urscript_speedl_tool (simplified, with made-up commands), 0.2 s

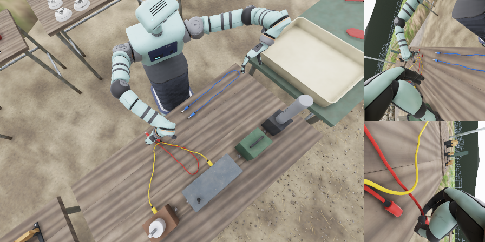R -276 905 245, -40 82 41, -71 0 -70, 0, tips 14 30 91, 16 45 92, 6 37 54. L 282 691 537, 13 94 -32, 92 0 39, 81, tips 13 10 103, 18 -89 104, 3 -90 105. Base. Camera 944, -9 93 35, 100 10 0

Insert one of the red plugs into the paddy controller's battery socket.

right: speedl(in_tool([-0.052, 0.002, -0.079, -0.16, 0.00, -0.23]), a=5)
right: rq_move(255)
right: set_thumb([0.000, 0.000, 0.000])
right: set_index([0.005, -0.005, -0.003])
right: set_middle([0.000, 0.000, 0.007])
left: speedl(in_tool([0.000, 0.000, 0.000, 0.00, 0.00, 0.00]), a=5)
left: rq_move(0)
left: set_thumb([0.000, 0.000, 0.000])
left: set_index([0.000, 0.000, 0.000])
left: set_middle([0.000, 0.000, 0.000])
set_base([0.000, 0.000, 0.00])
